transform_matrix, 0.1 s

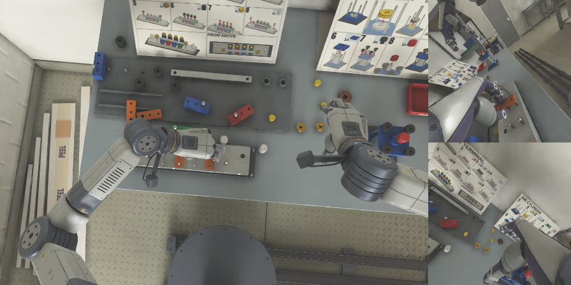R 498 -162 264, 0 0 -100, 100 1 0, 96, tips 15 -12 123, 21 106 124, 4 106 125, -13 107 122, -28 104 102. L 447 98 76, -1 -28 -96, -6 96 -28, 17, tips 15 -31 124, 23 -61 125, 6 -65 125, -10 -42 58, -22 -41 53. Camera 325 86 1078, 16 0 -99, 9 -100 1
right matrix: -0.005 1.000 -0.002 0.498 1.000 0.005 0.000 -0.162 0.000 -0.002 -1.000 0.264; gripper: 0.096; thumb: 0.015 -0.012 0.123; index: 0.021 0.106 0.124; middle: 0.004 0.106 0.125; ring: -0.013 0.107 0.122; little: -0.028 0.104 0.102
left matrix: -0.998 -0.065 -0.012 0.447 -0.059 0.959 -0.278 0.098 0.029 -0.276 -0.961 0.076; gripper: 0.017; thumb: 0.015 -0.031 0.124; index: 0.023 -0.061 0.125; middle: 0.006 -0.065 0.125; ring: -0.010 -0.042 0.058; little: -0.022 -0.041 0.053

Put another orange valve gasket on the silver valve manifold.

left matrix: -0.997 -0.072 -0.034 0.448 -0.058 0.951 -0.305 0.096 0.055 -0.302 -0.952 0.071; gripper: 0.002; thumb: 0.017 -0.037 0.122; index: 0.023 -0.058 0.124; middle: 0.006 -0.061 0.124; ring: -0.011 -0.042 0.057; little: -0.021 -0.041 0.053
